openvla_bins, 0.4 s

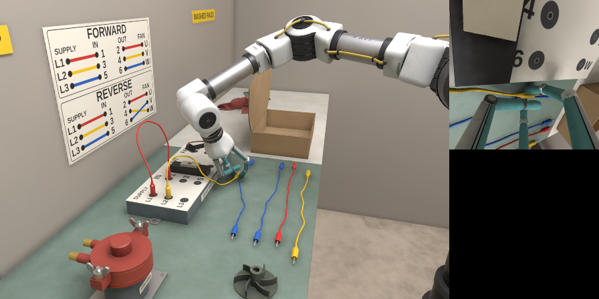R 35 83 1084, 32 60 74, 50 -77 40, 21, tips 0 28 181, 9 3 198, -12 6 199. Base. Camera 514, 0 -92 -40

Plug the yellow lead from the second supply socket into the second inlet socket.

128 116 123 128 128 129 7 128 128 128 128 129 128 128 128 128 128 128 128
